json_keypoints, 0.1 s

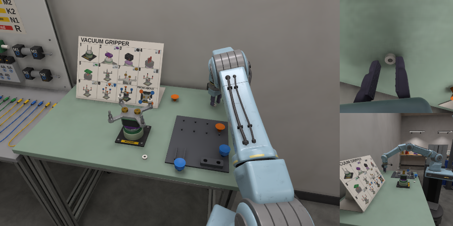R 358 -611 23, 0 -1 -100, 49 87 -1, 28. Base. Camera 149 261 651, 35 -70 -62, -89 -46 2
{"arm": {"points": [357.9, -610.3, 143.3, 346.2, -632.5, 23.4, 369.7, -590.2, 23.1]}, "base": [0.0, 0.0, 0.000]}

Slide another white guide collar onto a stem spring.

{"arm": {"points": [358.3, -611.2, 134.3, 348.0, -630.8, 14.4, 368.6, -593.7, 14.1]}}
